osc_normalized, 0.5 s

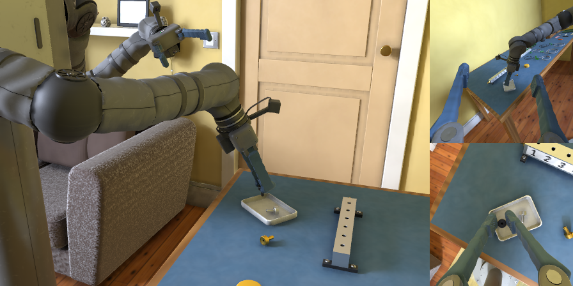R 573 179 859, 36 28 -89, 61 -79 0, 16. L 297 373 1118, 76 -64 -7, -60 -67 -43, 124. Camera 797 -673 1269, -35 87 -34, 93 37 0

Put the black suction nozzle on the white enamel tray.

[0.000, 0.000, -0.109, 0.000, 0.000, 0.000, 1.00, 0.000, 0.000, 0.000, 0.000, 0.000, 0.000, -1.00]
